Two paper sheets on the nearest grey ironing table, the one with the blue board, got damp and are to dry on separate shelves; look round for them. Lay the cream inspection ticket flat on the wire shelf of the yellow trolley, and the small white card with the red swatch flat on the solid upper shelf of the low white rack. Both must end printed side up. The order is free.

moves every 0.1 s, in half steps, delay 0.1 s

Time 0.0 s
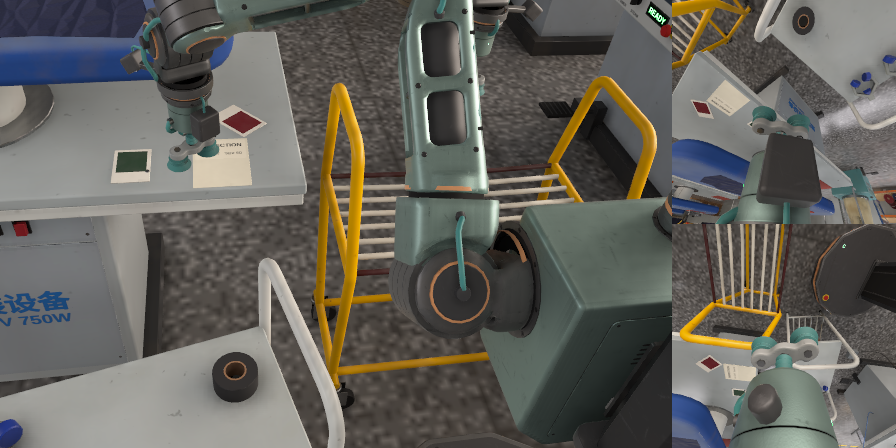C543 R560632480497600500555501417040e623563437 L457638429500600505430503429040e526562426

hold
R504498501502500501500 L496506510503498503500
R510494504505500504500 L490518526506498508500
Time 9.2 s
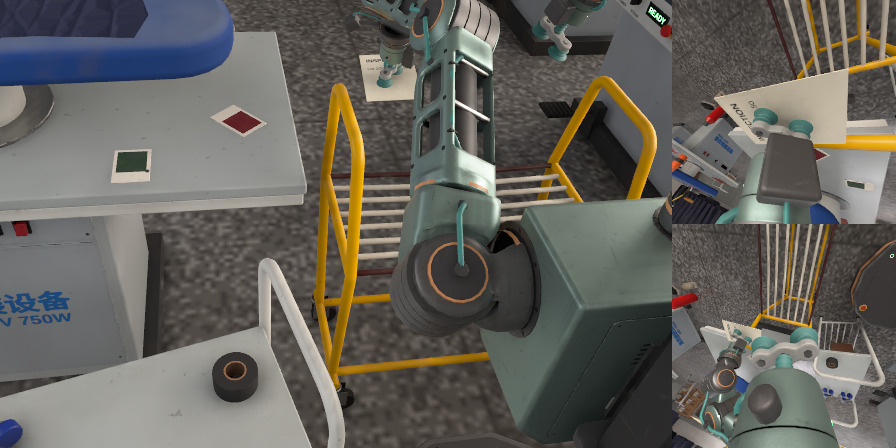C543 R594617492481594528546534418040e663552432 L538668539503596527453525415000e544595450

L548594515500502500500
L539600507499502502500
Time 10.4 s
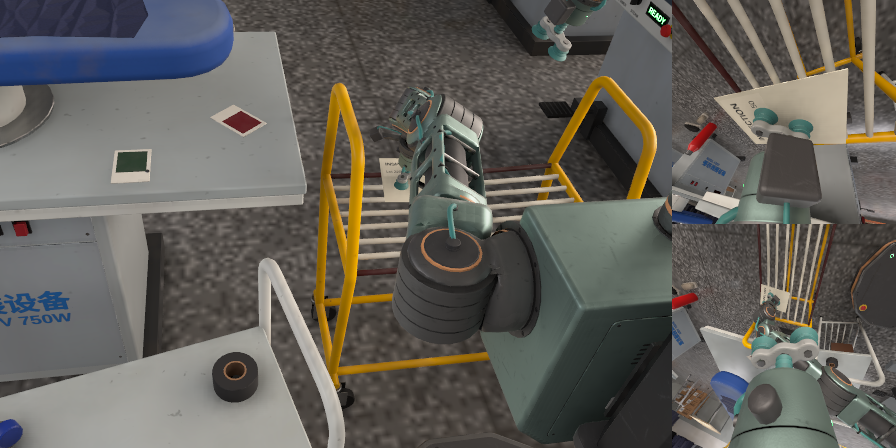C543 R594617492481594528546534418040e663552432 L553731534499598519449516415000e550640456

L501554480497500503500
L500544484497500503500
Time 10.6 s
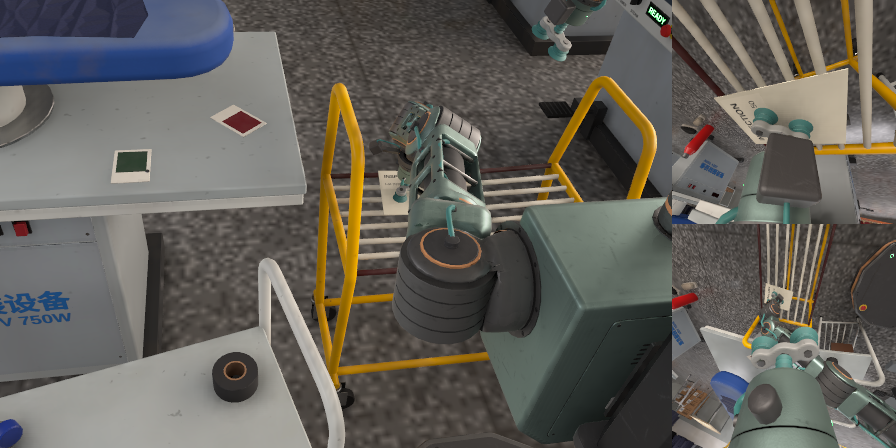C543 R593617492481594528546534418040e663552432 L553738532498598518449514415000e550645455

L501534487497500503500
L501518493
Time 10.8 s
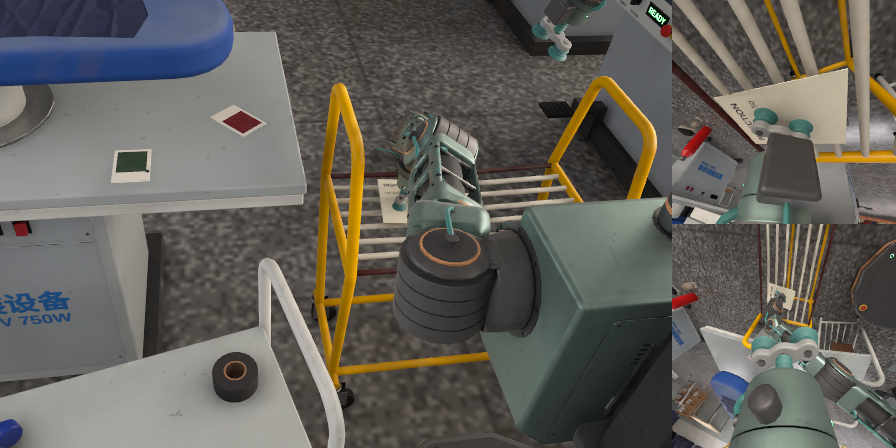C543 R594617492481594528546534418040e663552432 L553742530497599517449513415000e550649454

hold
L500500500
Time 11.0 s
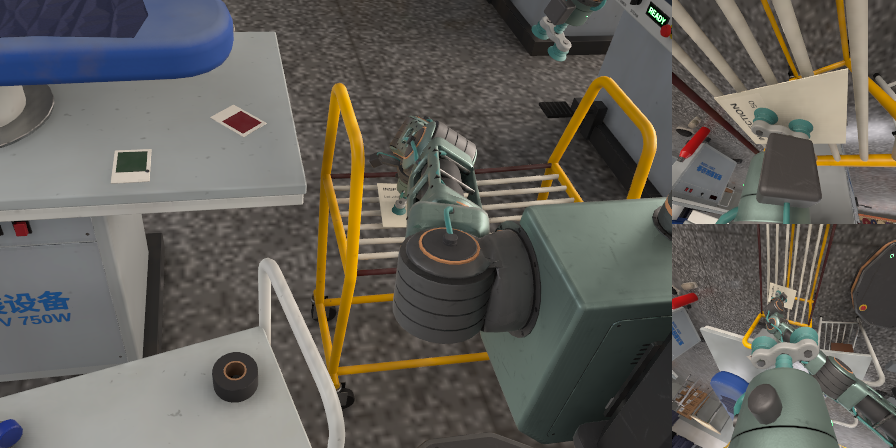C543 R594617492481594528546534418040e663552432 L553744530496599516449512415000e549651454

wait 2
L500504500
L500508500500502500500
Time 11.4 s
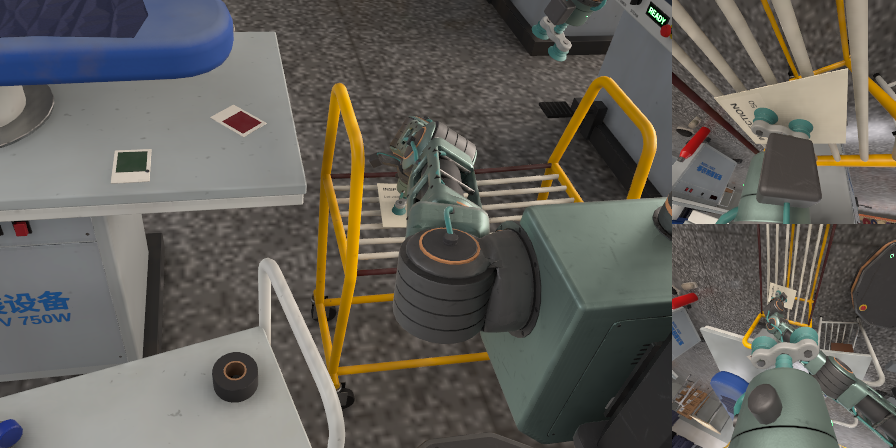C543 R593617492481594528546534418040e663552432 L553744530496599516449512415000e549651454

L500512500
L500510500
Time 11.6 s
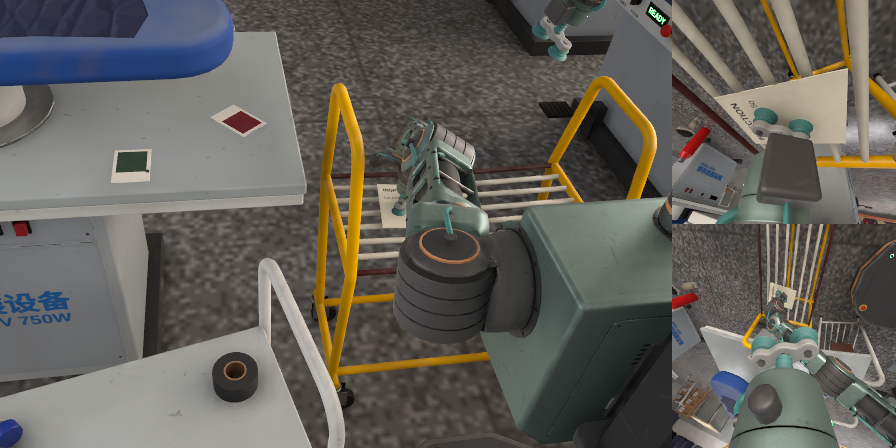C543 R594617492481594528546534418040e663552432 L553745529496599516448512415000e549652453

L498510499
L500510500
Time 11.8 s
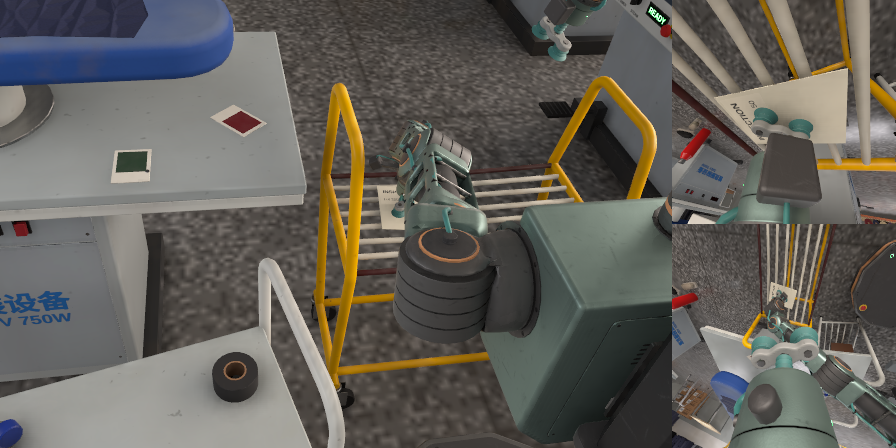C543 R593617492481594528547534418040e663552432 L553746529496599516448512416000e548654453

L500510500
L500500500
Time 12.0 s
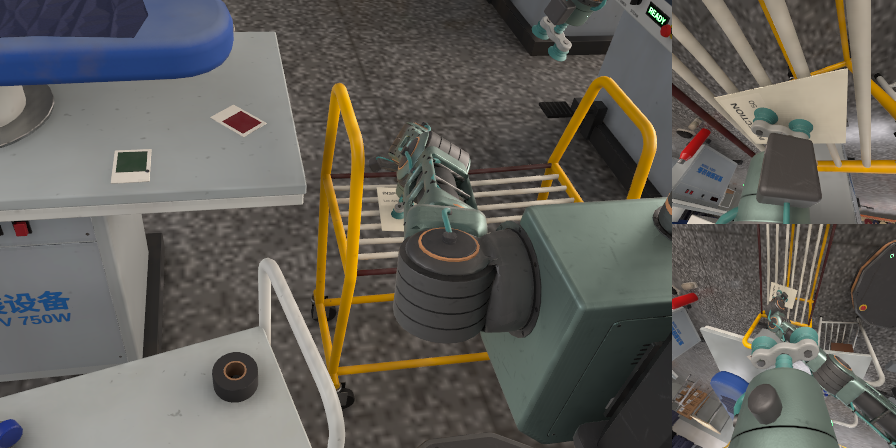C543 R594617492481594528546534418040e663552433 L553747529496599516448511415000e547656452

hold
hold
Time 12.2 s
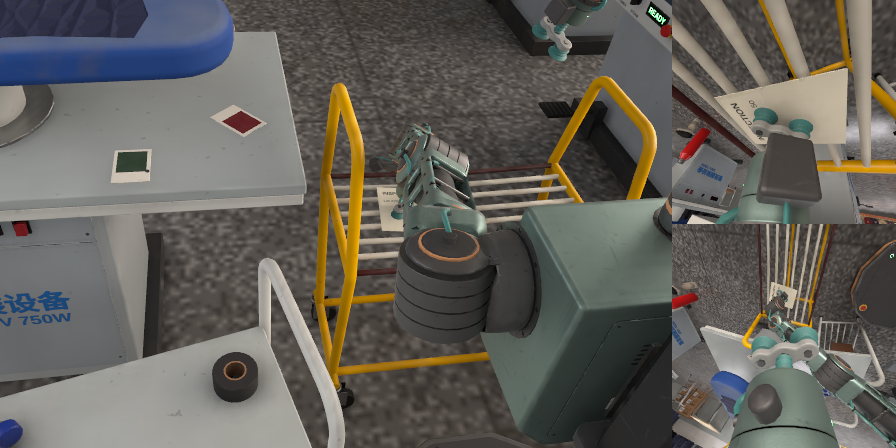C543 R593617492481594528546534418040e663552432 L553747529496599516448512416000e548656453

hold
hold
hold
